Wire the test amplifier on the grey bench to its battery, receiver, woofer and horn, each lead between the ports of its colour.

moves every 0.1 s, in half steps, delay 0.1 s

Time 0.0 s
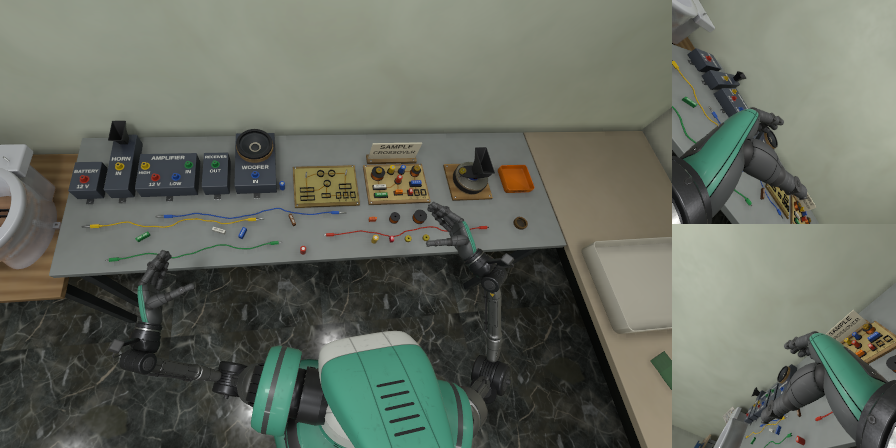C564 R592715356402493520520497598096t515488623i521606624m504606625r487607622l472604602e649779262 L425723319570482569570495428096t515512623i521394624m504394625r487393622l472396602e453803259

hold
R499494498 L499494498
R500482496e506478494 L499484498e499486491
R500466496502500499500e506456487 L500470496502500499500e502470485
R500452493e504440483 L499458494e507456481
R500448496e502436485 L499450494e501450483
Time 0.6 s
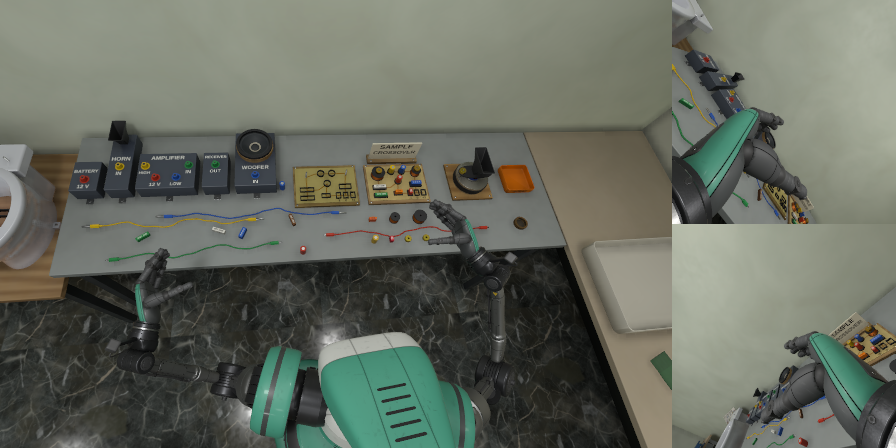C564 R592708355402493520520496598096t515488623i521606624m504606625r487607622l472604602e650771261 L425717319570481569570496428096t515512623i521394624m504394625r487393622l472396602e453798257

R500442500e503432489 L499442498e492446484
R498448501500500500500e499438491 L500448500e496448486
R500456500e495446489 L501456502e502452487
R500460500e495450489 L500458500e504454488
R500458500e496448490 L500456500e503454489
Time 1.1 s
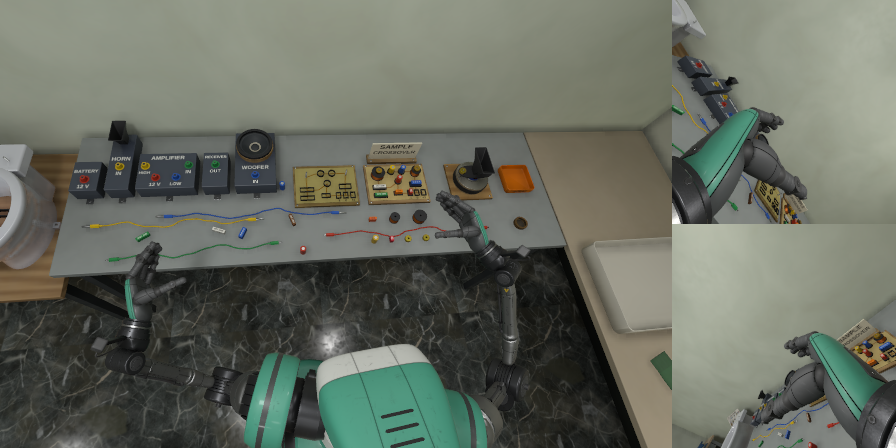C564 R592696355402493520520496598096t515488623i521606624m504606625r487607622l472604602e650759259 L425705318570481569569496428096t515512623i521394624m504394625r487393622l472396602e452787254

R501456502e496448490 L500458500e503454489
R501458502e496448490 L501458502e503456489
R501460502e495450491 L500458500e503456489
R500460500e496450493 L500456500e501454490
R500458500e496450493 L500456500e501454490
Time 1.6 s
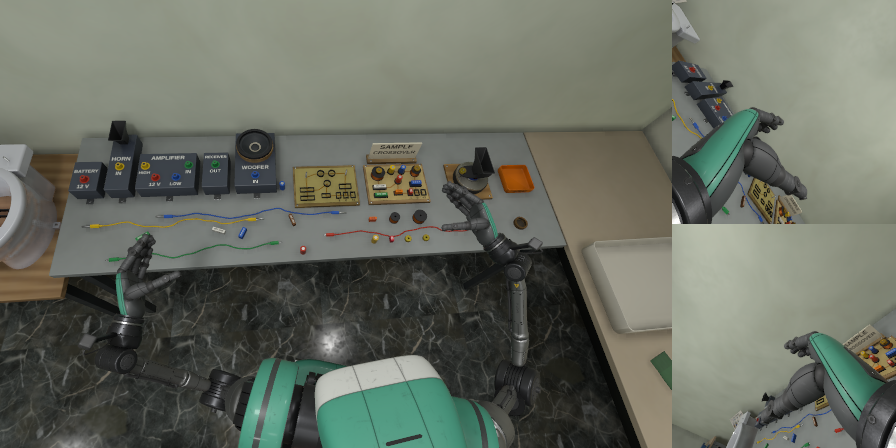C564 R592685355402493520520496598096t515488623i521606624m504606625r487607622l472604602e649745257 L425694318570481569570496428096t515512623i521394624m504394625r487393622l472396602e452775251

R501460502e496450493 L501458502e501454490
R499462503e496450493 L499460503e501456490
R501464502498500501500e498452492 L499462503e503456489
R501468502e496454490 L501468502498500501500e506458487
R501480502e498466492 L501480502e509468488
